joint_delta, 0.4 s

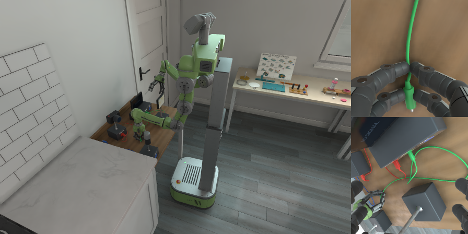R joints 24 -27 77 64 158 147 -124, 465 -212 217, 18 53 -83, -51 -67 -54, 112, tips 18 -64 147, 18 64 147, -18 64 147, -18 -64 146. L joints 3 0 6 97 140 126 154, 445 202 15, 3 -7 -100, -93 -36 0, 0, tips 19 6 148, 18 -8 148, -18 -11 145, -18 12 145. Torso joints 780. Base. Camera -183 1259 1111, 24 -77 -60, -95 -30 0

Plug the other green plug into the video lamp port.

R501497502502499501499499t500500500i500500500m500500500r500499500 L498489523520462556468500t500472482i500539474m500530482r500470482 B500500500
